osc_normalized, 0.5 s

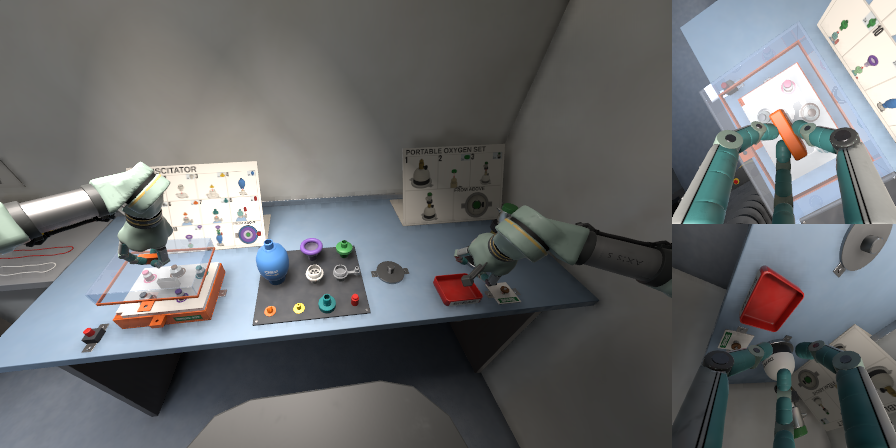R 475 -418 146, 46 -21 -87, 89 8 45, 31, tips 0 -24 147, 20 12 146, -20 12 147. L 571 397 173, 14 41 -90, 99 -7 12, 16, tips 0 19 147, 11 -9 145, -12 -8 145. Base. Camera 111 -11 617, 77 -10 -63, -12 -99 0

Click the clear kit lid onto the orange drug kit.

[0.000, 0.000, 0.000, 0.000, 0.000, 0.000, 0.56, 0.000, 0.000, 0.000, 0.000, 0.000, 0.000, 0.000, 0.000, 0.000, 0.001, 0.009, -0.229, 0.000, 0.000, 0.000, 0.99, 0.000, 0.000, 0.000, 0.000, 0.000, 0.000, 0.000, 0.000, 0.000, 0.000, 0.000, 0.000]
